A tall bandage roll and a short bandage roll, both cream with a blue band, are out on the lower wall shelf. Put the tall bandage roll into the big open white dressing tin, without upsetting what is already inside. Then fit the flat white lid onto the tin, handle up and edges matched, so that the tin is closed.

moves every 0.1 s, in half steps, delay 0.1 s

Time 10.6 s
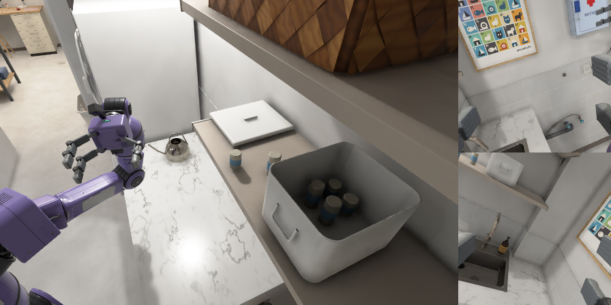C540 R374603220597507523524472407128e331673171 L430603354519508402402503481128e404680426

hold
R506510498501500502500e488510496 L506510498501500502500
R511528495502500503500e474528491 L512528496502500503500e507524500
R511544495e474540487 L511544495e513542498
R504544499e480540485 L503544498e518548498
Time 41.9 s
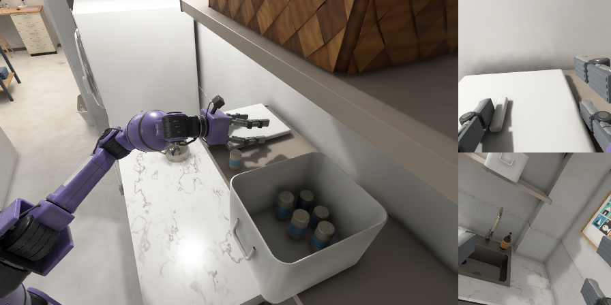C540 R374614220597508523524472407128e323683168 L522608412588522542545486412100e405637423

L482446491
L481426472
L487418453
L497422436502500499500e535456456
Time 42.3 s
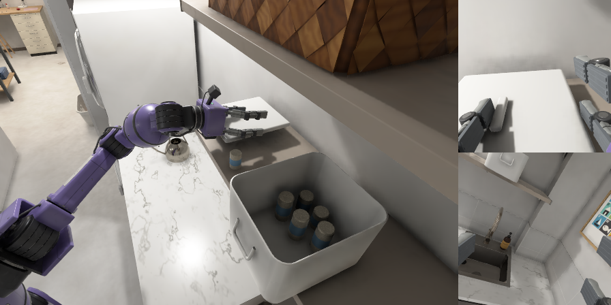C540 R374613220597508523524472407128e323683167 L519598410588523541545486412100e407634420

L508432427502502499500e535452449
L512436422e538452442
L514444418e539456437
L516448414e534456433
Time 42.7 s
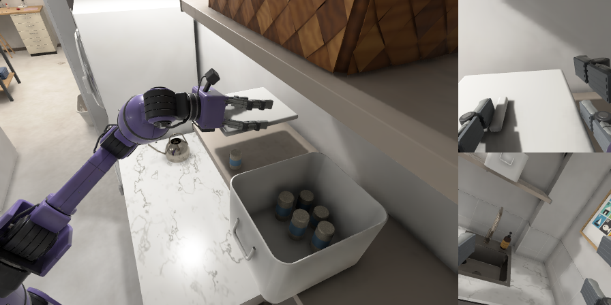C540 R374614220597508523524472407128e323683168 L520582394589523541544486411100e416624408

L519456412e532460430
L520456409502502499500
L519462407
L519470407
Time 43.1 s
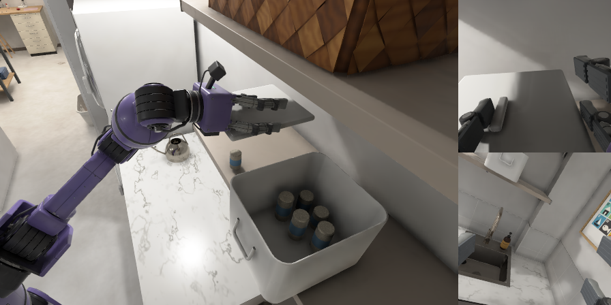C540 R374613220597508523524472407128e323683167 L524572374589523540544486411100e423614392

L520474406501502497500
L521480403
L521486403502502499500
L520490402
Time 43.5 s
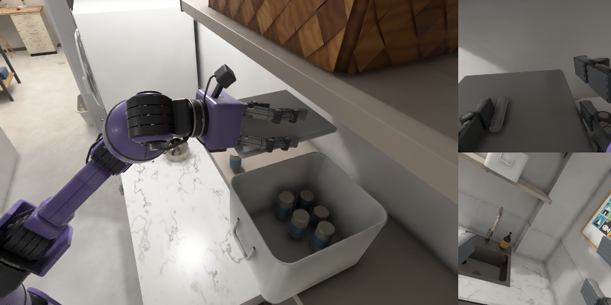C540 R374614220597508523524472407128e323683167 L528566353589522540543486411100e428608373

L520496402502502499500
L520502402
L521506403
L521510403
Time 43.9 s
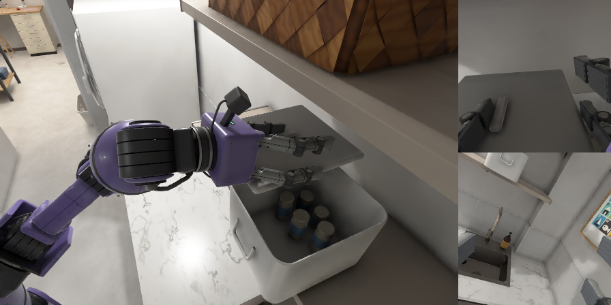C540 R374614220597508523524472407128e323683167 L532565331589522539542486410100e430605352

L519512407
L516512424
L511510446500502500500
L506506474
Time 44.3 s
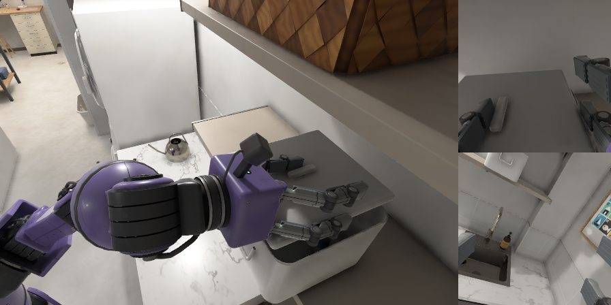C540 R374614220597508523524472407128e323683167 L537568311590522539542486410100e429606329

L501500494
hold
hold
L500508500499502498500
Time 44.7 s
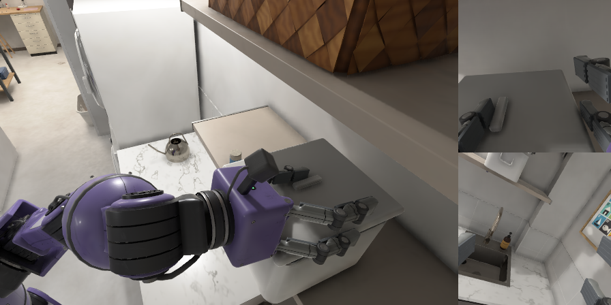C540 R374614220597508523524472407128e323683167 L537569308590522538541486410100e428607323

L499518503498502497500
L500520507
L500514507
L497506499
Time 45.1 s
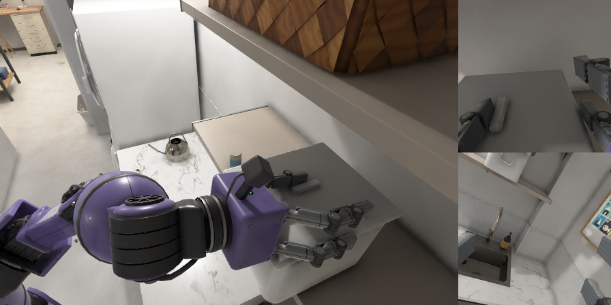C540 R374614220597508523524472407128e323683167 L537572308591521537540484410100e431608332

hold
L499500498
hold
hold
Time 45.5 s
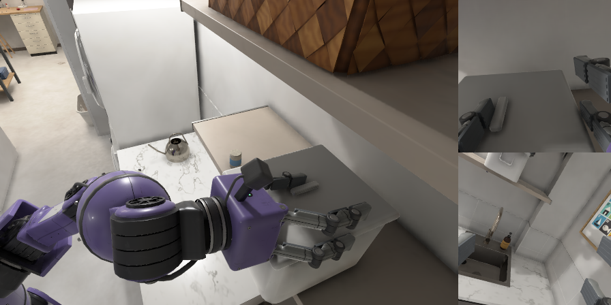C540 R374614220597508523524472407128e323683167 L537573308590521537540484410100e432608333

hold
L499500498502500499518
hold
L498500501500500500500
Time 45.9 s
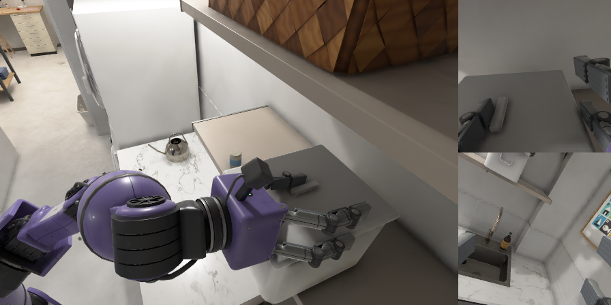C540 R374614220597508523524472407128e323683167 L537573308591521537540485410100e432608334

hold
hold
hold
L494492502
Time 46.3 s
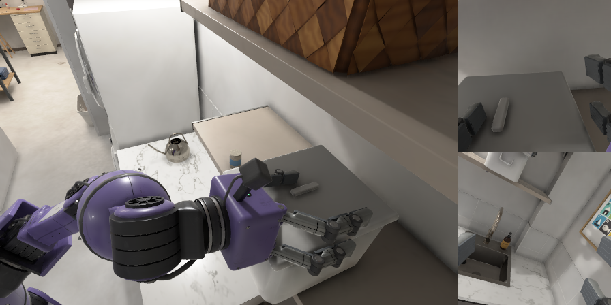C540 R374614220597508523524472407128e323683167 L537573308591521537540485410118e432608334

L480474502
L454464493504500499500
L428468477509502499500
L414482470510502500500e482474537
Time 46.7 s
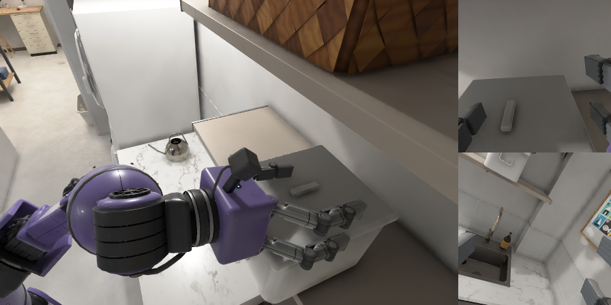C540 R375614220597508523524472407128e323683167 L532568308591520537540486409118e430606335

L410494467511500498500
L410510472511498495500
L414528477511498495500
L430546490511498495500
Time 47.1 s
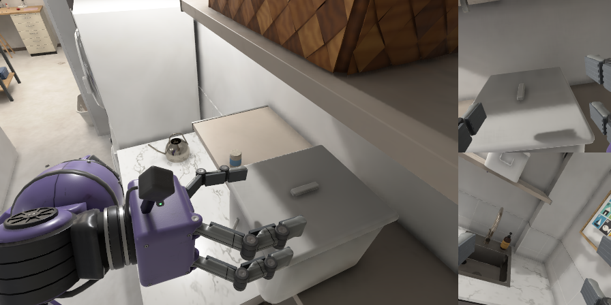C540 R374614220597508523524472407128e323683168 L512567301592514538539492408118e427601344

L455570509513498494500
L482590520513500494500
L503596522508500494500e514524551
L515590519505498494500e506514537
